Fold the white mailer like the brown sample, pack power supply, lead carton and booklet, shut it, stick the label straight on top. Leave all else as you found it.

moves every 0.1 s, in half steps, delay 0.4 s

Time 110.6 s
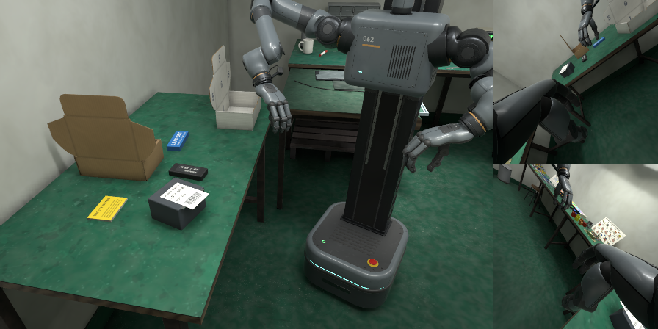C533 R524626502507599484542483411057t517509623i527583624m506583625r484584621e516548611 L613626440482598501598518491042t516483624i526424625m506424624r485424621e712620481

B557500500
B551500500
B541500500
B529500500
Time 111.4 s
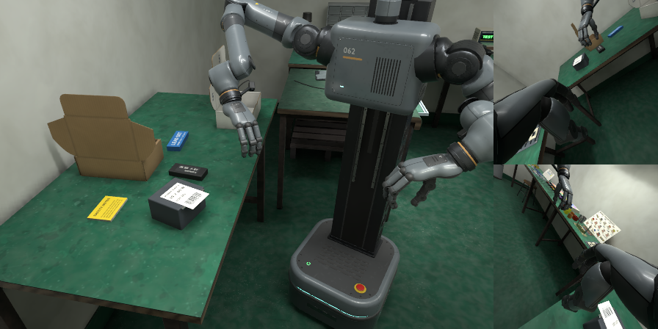C533 R500627466507599485541483411057t517509623i527583624m506583625r484584621e493548578 L588627404482598501598518491042t516483624i526424625m506424624r485424621e688620447

B500500476
L495502497 B500500469
R497502501 B500500463
B500500458
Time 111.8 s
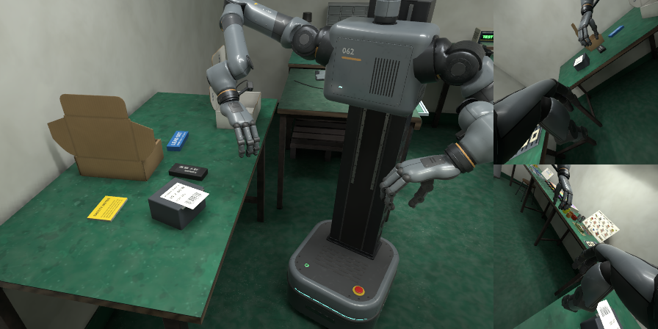C533 R498626468506599484540483410057t517509623i527583624m506583625r484584621e492548577 L586626404482598501598518489042t516483624i526424625m506424624r485424621e685620443

B500500451
B500500446
B500500441
R499500502 L497500501 B500500436
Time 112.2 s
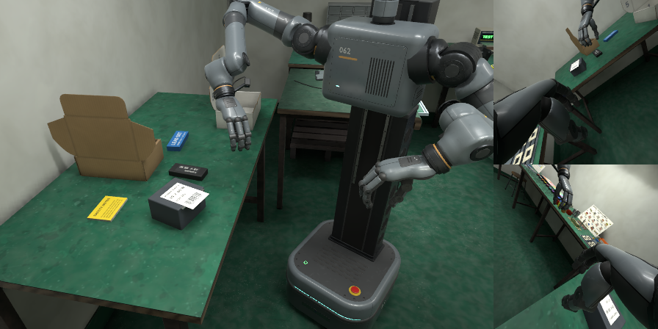C533 R493626478505599484531483407057t517509623i527583624m506583625r484584621e496548585 L574626406482598503596518480042t516483624i526424625m506424624r485424621e678620437

B500500431
B500500427
B500500423
B500500420
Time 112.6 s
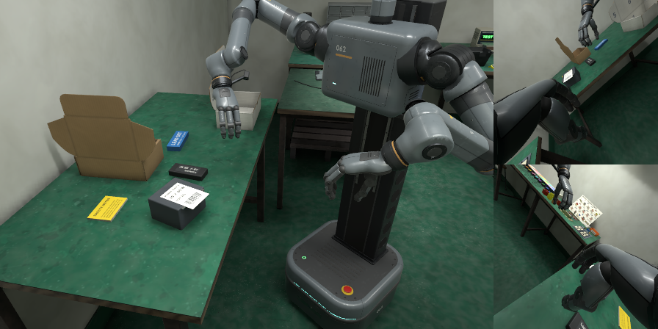C533 R487627498503599483516483403057t517509623i527583624m506583625r484584621e507548602 L555626413483598506592518465042t516483624i526424625m506424624r485424621e664620427

B500500417
B500500416
B500500415
B500500414
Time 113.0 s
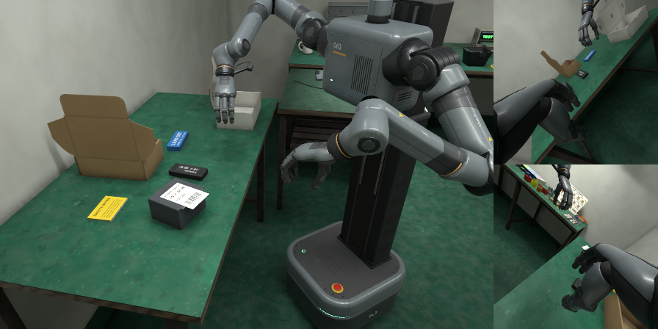C533 R484626529498599483491483402057t517509623i527583624m506583625r484584621e532548627 L529626430485598510580518443042t516483624i526424625m506424624r485424621e635620416

L500500500 B500500413
B500500414
B500500415
B500500418
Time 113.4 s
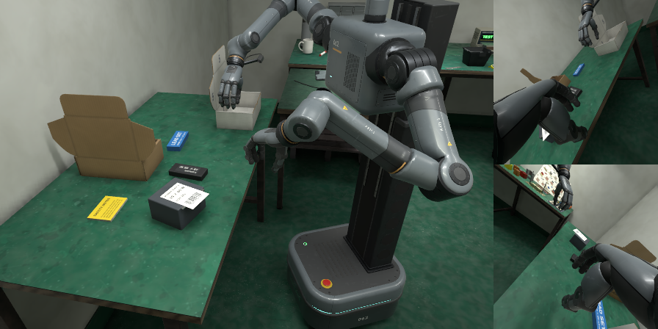C533 R488626556495599484469483406057t517509623i527583624m506583625r484584621e553548639 L510626450488598513566518427042t516483624i526424625m506424624r485424621e614620413

B500500420
B500500422
B500500425
B500500429
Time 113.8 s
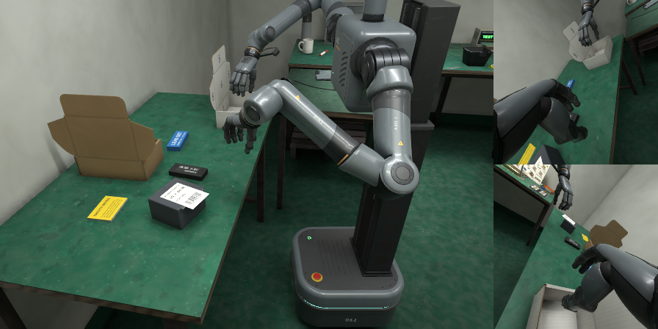C533 R500626585491599486447483417057t517509623i527583624m506583625r484584621e584548649 L494626477491598515545518412042t516483624i526424625m506424624r485424621e585620415

B500500434
L501500498 B500500439
B500500445
B500500450
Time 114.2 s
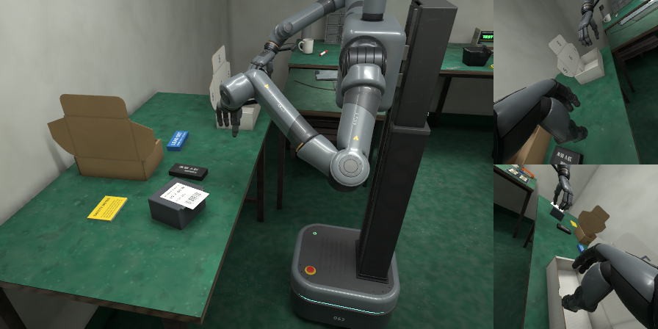C533 R517626608488599488429483431057t517509623i527583624m506583625r484584621e613548651 L486626504495598517524518404042t516483624i526424625m506424624r485424621e560620423

B500500456
R498500499 B500500462
B500500469
L499500497 B500500476
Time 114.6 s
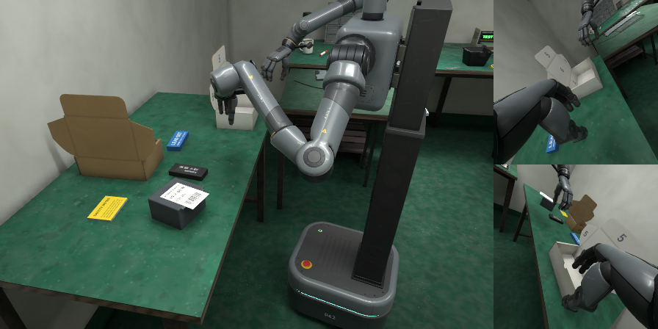C533 R535626624486599491417483447057t517509623i527583624m506583625r484584621e641548647 L485626528498598518505518402042t516483624i526424625m506424624r485424621e539620436

B500500483
R498498499 L499500497 B500500490
hold
R498500499
